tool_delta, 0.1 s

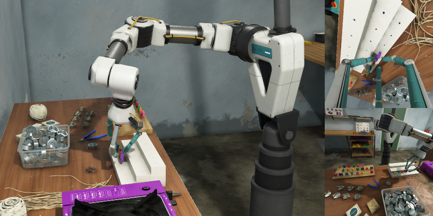R -144 573 1286, -13 92 36, -97 -4 -24, 30, tips 0 -22 200, 18 10 200, -18 10 200. Base. Camera 647, 0 31 95, 100 0 0

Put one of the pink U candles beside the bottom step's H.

R465492480504500510499t500501500i500500500m500500500
